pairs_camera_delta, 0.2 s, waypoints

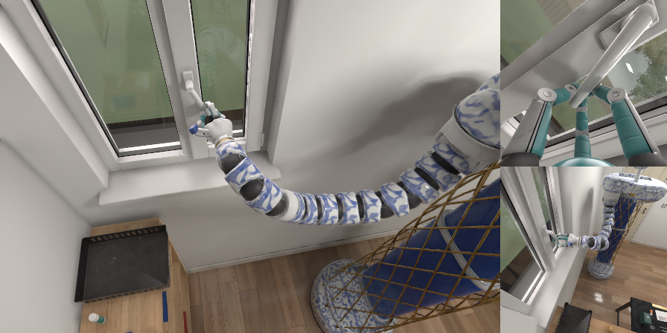R -135 -190 935, -38 -78 50, 84 -52 -17, 0, tips 0 -12 147, 6 -1 142, -5 -2 143. Camera 2325, 4 -56 -83

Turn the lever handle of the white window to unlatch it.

position x=+27 y=-12 z=-10 rotation rx=+5.2 ry=+10.3 rz=-4.4 grip=+20 thumb thumb_x=+0 thumb_y=+26 thumb_z=-16 index index_x=-21 index_y=-9 index_z=-16 middle middle_x=+23 middle_y=-9 middle_z=-18
